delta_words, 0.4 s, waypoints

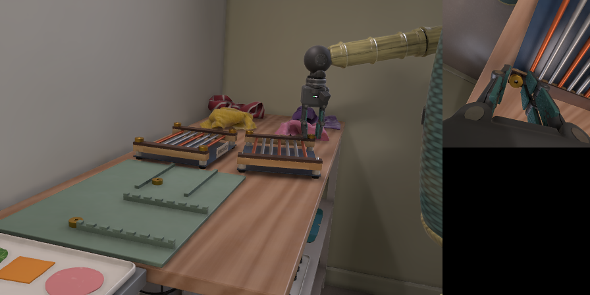R 308 291 1421, 1 100 -1, -100 1 5, 32. Base. Camera 366, 1 24 97, 100 -5 0

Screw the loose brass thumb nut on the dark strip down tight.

R up 1 ccw 34 tipleft 1 close 17 B500500500
